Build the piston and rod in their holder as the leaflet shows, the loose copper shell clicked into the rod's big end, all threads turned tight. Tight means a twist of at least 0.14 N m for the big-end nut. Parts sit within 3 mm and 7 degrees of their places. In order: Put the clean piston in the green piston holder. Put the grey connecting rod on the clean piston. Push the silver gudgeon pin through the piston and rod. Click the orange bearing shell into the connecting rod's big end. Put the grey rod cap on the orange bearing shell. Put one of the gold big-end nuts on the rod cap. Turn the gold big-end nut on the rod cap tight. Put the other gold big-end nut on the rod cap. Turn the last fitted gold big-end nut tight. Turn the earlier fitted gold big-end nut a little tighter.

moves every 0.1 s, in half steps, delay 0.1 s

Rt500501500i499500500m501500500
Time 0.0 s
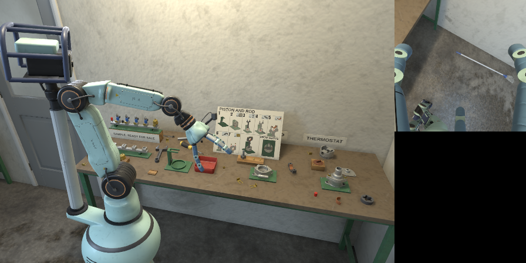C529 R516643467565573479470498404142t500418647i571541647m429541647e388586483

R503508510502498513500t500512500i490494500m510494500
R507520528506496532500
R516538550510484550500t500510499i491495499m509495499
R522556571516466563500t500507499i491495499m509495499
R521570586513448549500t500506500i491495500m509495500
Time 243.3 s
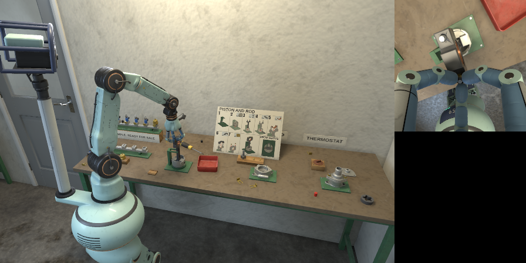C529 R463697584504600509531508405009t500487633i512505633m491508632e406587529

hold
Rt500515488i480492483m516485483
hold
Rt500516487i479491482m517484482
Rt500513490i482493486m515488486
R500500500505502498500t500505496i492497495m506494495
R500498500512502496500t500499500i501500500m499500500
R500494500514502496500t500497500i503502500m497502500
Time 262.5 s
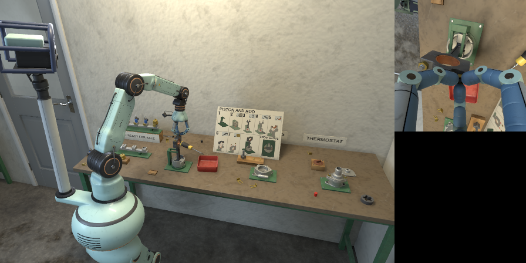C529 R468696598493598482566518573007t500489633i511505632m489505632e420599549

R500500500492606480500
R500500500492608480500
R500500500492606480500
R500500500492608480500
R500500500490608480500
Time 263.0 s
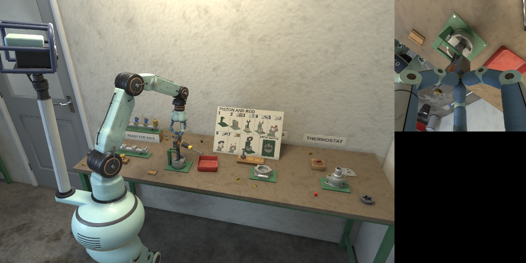C529 R468696598493598482598503481007t500489632i510505632m489506633e420599549

R500500500490608480500
R501500498492606480500
R501500498492606480500i491496495m510494492
R501500498492608480500
R500500500492608480500
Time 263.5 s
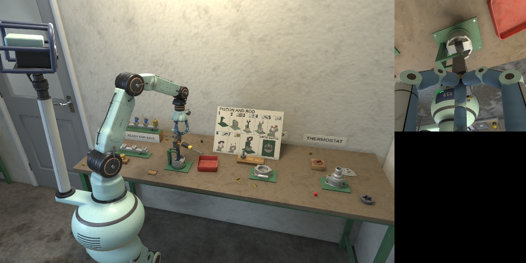C529 R468696598493598481534485407007t500489632i510506632m489506633e420599549

R500500500492606480500
R500500500492604480500
R500500500494570487500
R500500500498528495500
hold
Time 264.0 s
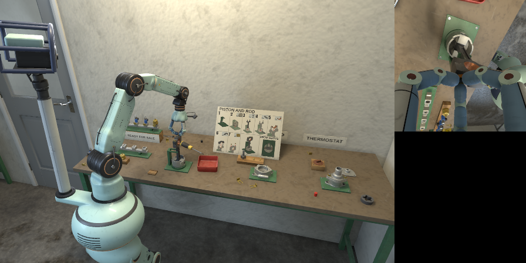C529 R468696598493598481453480414007t500490632i510506633m489507633e420599549

Rt500504498i493498495m507495494
Rt500503499i494498496m506495495
R500500500496500501500t500501499i498499498m503498498
R500502500490500503500t500499500i501500500m499500500
R502502501487500506500t500497500i503501500m498502500
R501502503487498506500t500496500i504502500m496502500
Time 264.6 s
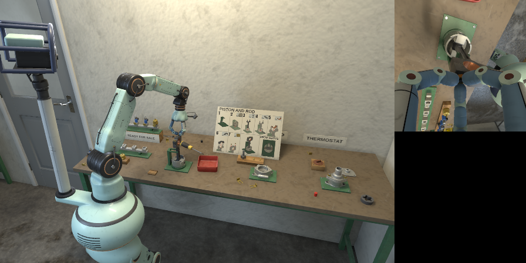C529 R468696598492597477453476415008t500489632i511506633m489506633e421600551

R499502502495466513500m497502500
R500502500505426523500
R500500500512406527500
R500498500512402527500t500499501
R500498500511402529500
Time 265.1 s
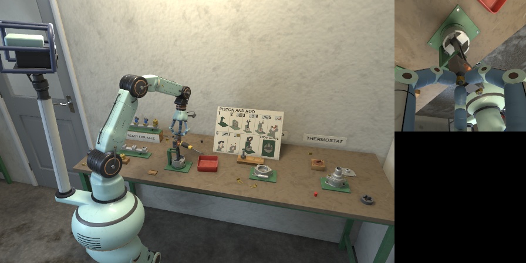C529 R468697598489595472509473404016t500485632i514508633m486508633e423603554

R500500500511400529500
R500502500513402530500m500499500
R500500500513400530500
R500500500512402527500
R500500500512402527500
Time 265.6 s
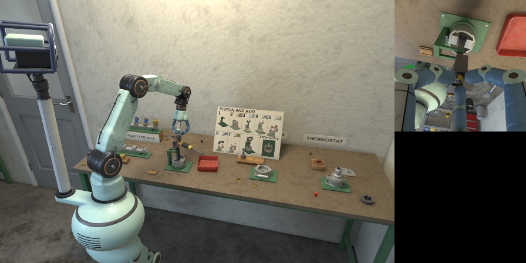C529 R468696598489595472588496452016t500484633i514508633m486508633e423603554

R500500500511402529500
R500500500511400529500
R500500500511400529500
R500500500511402529500
R500500500513400530500
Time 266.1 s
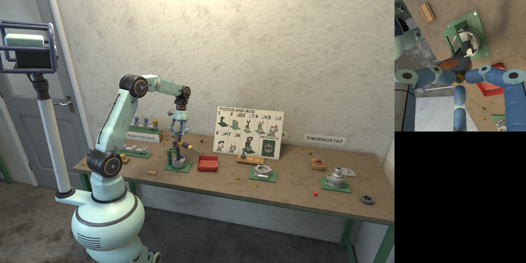C529 R468696598489595472588522543016t500484633i514508633m486508633e423603554

R500500500513402530500
R500500500511402529500
R500500500511400529500
R500500500512402527500
R500500500512402527500
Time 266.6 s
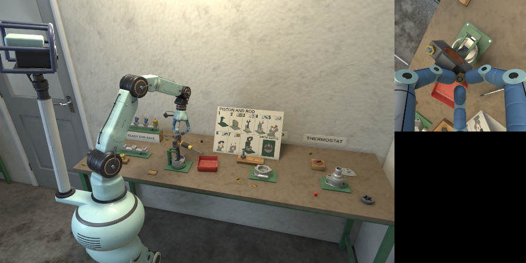C529 R468696598489595472509529595016t500484633i514508633m486508633e423603554

R500500500511400529500
R500500500511400529500
R500500500511400529500
R500500500511402529500
R500500500513402530500
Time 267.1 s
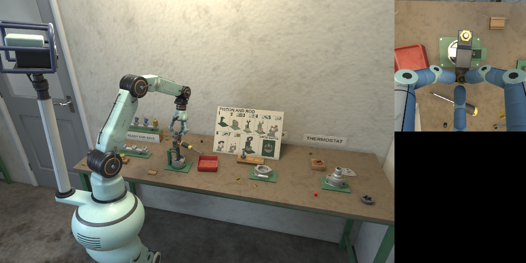C529 R468696598489595472422510562016t500484633i514508633m486508633e423603554

R500500500513402528500
R500500500512400527500
R500500500511400529500
R500500500511402529500
R500500500512404527500
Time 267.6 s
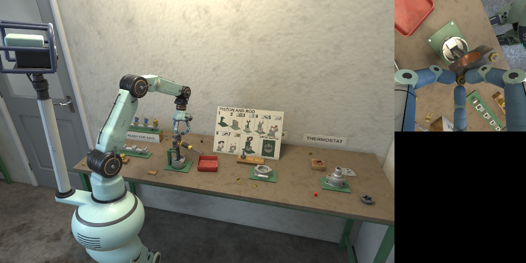C529 R468696598489595472405481473016t500484633i514508633m486508633e423603554

R500500500509434518500
R500500500504474508500
hold
R500500500500500500500
hold
hold
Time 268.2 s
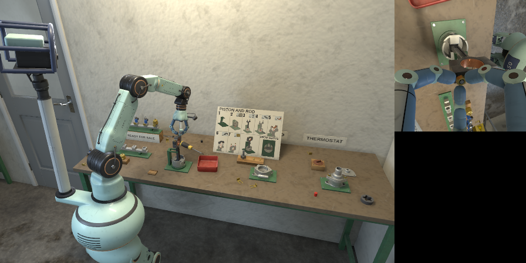C529 R468697598489595472425474439016t500484633i514508633m486508633e423603554

Rt500505500i495498500m505498500
hold
Rt500505500i495497500m505498500
Rt500505499i499499499m500500499
Rt500501499i497498498m503499498
Rt500504496i492495493m508496494
Rt500507494i487493490m512493491
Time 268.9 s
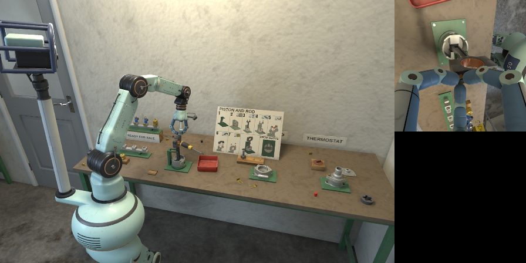C529 R468696598489595472425474439009t500489633i512507634m488507633e423603554

Ri487493490
hold
Rt500508494
Rm513494491
hold
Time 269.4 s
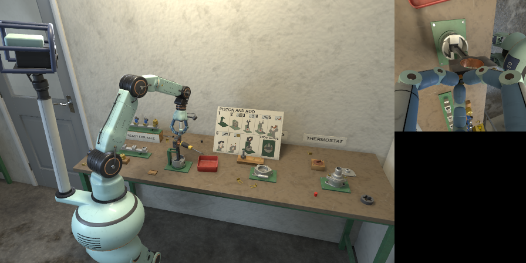C529 R468696598489595472425474439009t500489633i511507634m488506633e423603554

R501500498498516495500i487492489m514494491
R501500498493554485500i487491489
R501500498490586475500t500508494i487490488
R500500500489596471500m514497491
R500502500489598471500m514497492
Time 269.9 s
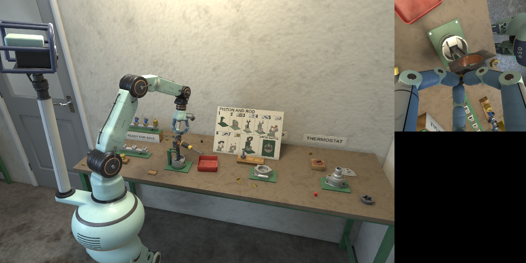C529 R468696598489595472406481472007t500490632i510507634m488504632e423603554

R500502500489600471500
R500500500488598473500
R500500500488598473500
R500502500489598471500
R500502500489598471500
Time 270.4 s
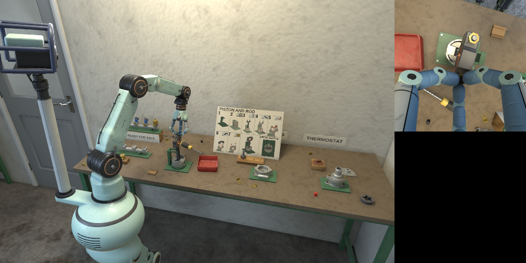C529 R468696598489595472421509561007t500489633i511507634m489504632e423603553

R502502501488600473500t500509493m513498493
R502502501488598473500
R502502501487598470500
R500502500487598470500
R500502500489600471500
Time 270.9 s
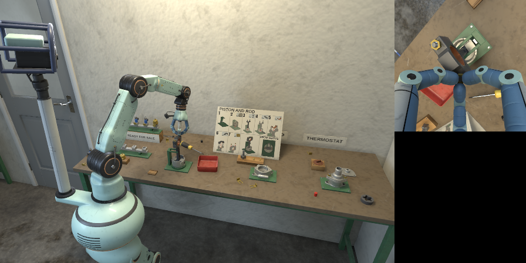C529 R468696598489595472506529596007t500488634i511506633m490505632e423603553

R500502500488600473500t500511491i487492490
R502502501488600473500
R502502501489598471500
R500502500487598470500
R500502500487600470500
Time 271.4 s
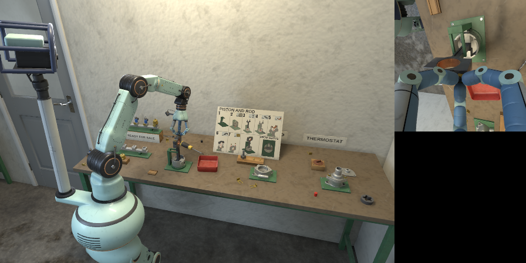C529 R468696598489595472586523546007t500488634i510505632m490506633e423603553

R500502500489598471500
R500500500489598471500i488492492m512495491
R501502498488600473500
R503502499488598473500
R501502498489598471500
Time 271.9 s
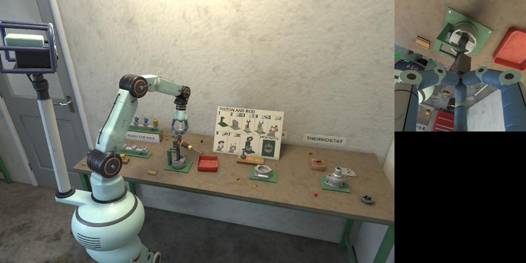C529 R468696598489595472589497455007t500489632i510506632m490507634e423603554

R500502500487600470500
R500502500487600470500
R500502500489600471500i489491490m509493492
R499500497489598471500
R501500498488598473500m508491492
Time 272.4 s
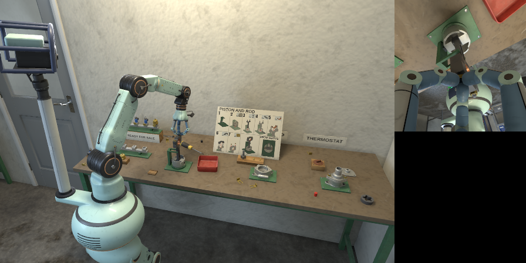C529 R468696598489595472512473404006t500490632i510506633m493508633e423603554

R500502500489582477500
R500502500494546487500t500508494i489492491m506490493
hold
Rt500509494i488492490m507489493
hold
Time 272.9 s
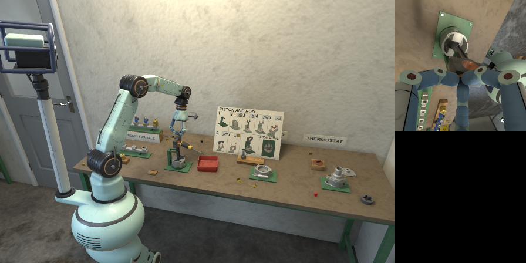C529 R468696598489595472455470416006t500489632i510505633m493508632e423603554

Rt500506496i492495494m505494496
Rt500501499i499499499m501499499
Rt500498500i502501500m498501500
R498502499501498498500t500496500i504502500m496502500
R498502499501484503500t500495500
R498500499505446515500t500497500i503502500m497502501
R500500500510414525500t500499500m498502501
R500500500512402527500i501501500m498501501
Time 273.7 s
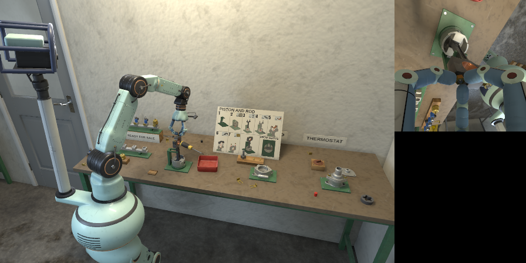C529 R468697598490595472473470409014t500485632i514507633m490510632e423603554

R500500500511402529500m498499501
R500500500511402529500t500500501
R502500501513402530500i499500499m498498500
R502500501513402530500
R501500498511402529500
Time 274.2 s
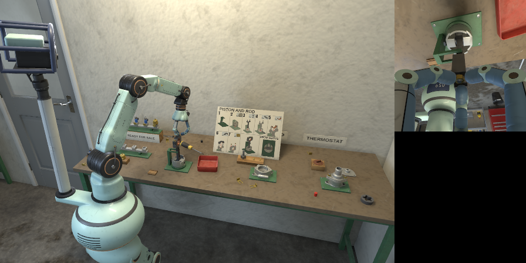C529 R468697598489595472564485425016t500485633i515508633m487509633e423603553

R500500500512400527500
R500500500513400530500
R500500500511402529500
R500500500511402529500
R500500500511400529500
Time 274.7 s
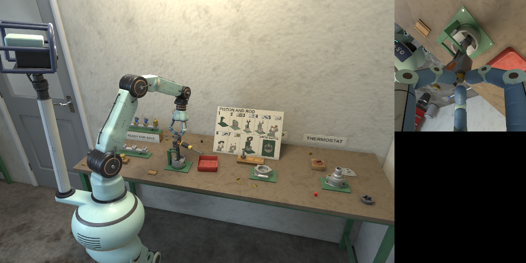C529 R468697598489595472599514508015t500485633i514508633m487508632e423603553

R500500500513400530500
R500500500513402530500
R500500500512402527500
R500500500512402527500
R499500502511400529500
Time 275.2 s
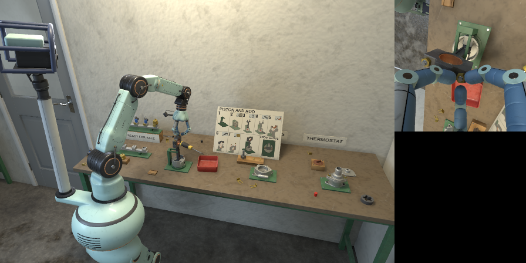C529 R468697598489595472545530584015t500485633i514508633m487508632e423603553

R500500500511400529500
R500500500511402529500
R500500500511402529500
R500500500511400529500
R500500500512402527500
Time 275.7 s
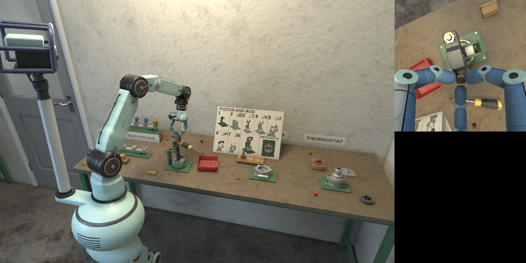C529 R468697598488595471451519585015t500485633i514508633m487508632e423603554

R500500500513402528500
R498500499513400530500
R500500500511400529500
R500500500511400529500
R500500500512402527500
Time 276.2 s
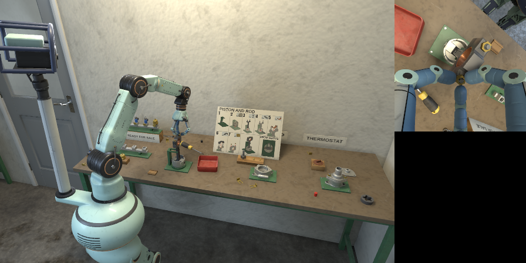C529 R468697598489595471401491509015t500485633i514508633m487508632e423603554

R500500500512402527500
R500500500510416525500
R500502500505454515500
hold
R500502500
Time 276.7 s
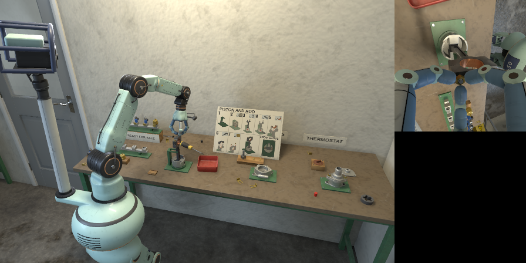C529 R468697598489595472426473438015t500485633i514508633m487508632e423603554

hold
hold
Rt500504500i497498500m503498500
Rt500505500i496498500m504497500
Rt500505500i496498500
Rt500500499i495498500m499500500
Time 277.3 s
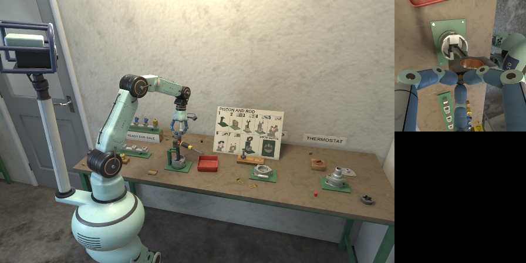C529 R468697598489595472426473438010t500488633i511506633m488507633e423603554

Rt500502498i498499498m502498498
Rt500505496i493496494m507495494
Rt500508495i490494491m512493491
Rt500507496i492495493m510494493
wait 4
R500500500501502498500
R500500500497532490500
R500500500491572478500
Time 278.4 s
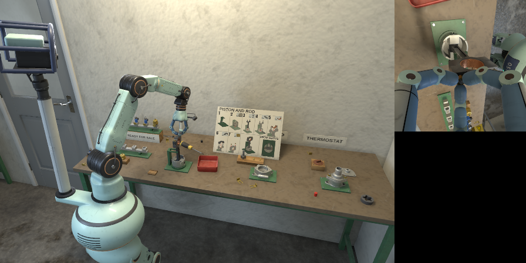C529 R468697598490595472426474439009t500488632i511506633m488507633e423603554

R500500500488594473500i490494492m510494493
R500500500489600471500t500508495i489494490m511493492
R502500501489600471500t500509494i487493489m512493492
R502500501487600470500m512492492
R500500500487598470500i486493488m512493492
